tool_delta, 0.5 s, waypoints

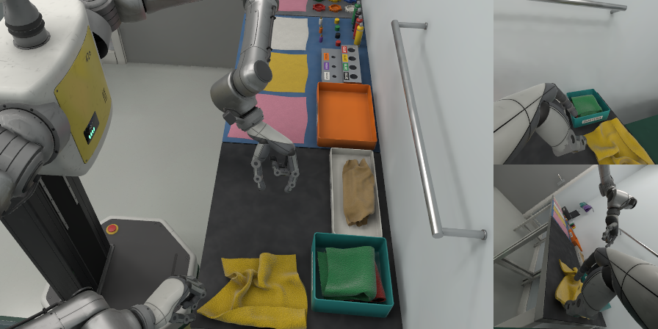R -118 974 413, 52 85 13, 39 -37 84, 26, tips 14 21 134, 16 81 135, 7 47 80, -11 43 71. L 61 824 626, -5 82 -58, -100 0 8, 26, tips 14 -21 134, 17 -80 135, 7 -47 80, -11 -43 71. Base. Camera 1036, 0 77 64, 100 0 0

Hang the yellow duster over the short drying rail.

R499500544500500500499t500501500i500499500m500500500r500500500 L500500500500500500501t500500500i500500500r500500501 B500500500
